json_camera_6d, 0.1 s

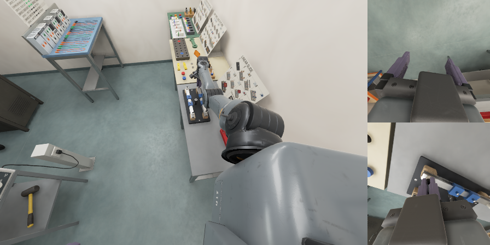R 128 -311 1019, 0 49 87, 71 61 -35, 9. L -469 561 491, 0 50 87, 22 -85 49, 94. Base. Head -77 60. Camera 1674, 0 -50 -87
{"right": {"position": [0.128, -0.311, 1.019], "rotation": [0.707, -0.615, 0.348, 0.707, 0.614, -0.352], "gripper": 0.009}, "left": {"position": [-0.469, 0.561, 0.491], "rotation": [-0.976, -0.190, 0.109, 0.219, -0.846, 0.486], "gripper": 0.094}, "base": [0.000, 0.000, 0.000], "head": [-1.350, 1.050]}

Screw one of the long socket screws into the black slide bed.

{"right": {"position": [0.127, -0.312, 1.020], "rotation": [0.961, -0.237, 0.140, 0.275, 0.836, -0.474], "gripper": 0.000}, "left": {"position": [-0.469, 0.561, 0.491], "rotation": [-0.976, -0.190, 0.109, 0.219, -0.847, 0.485], "gripper": 0.094}, "base": [0.000, 0.000, 0.000], "head": [-1.349, 1.051]}
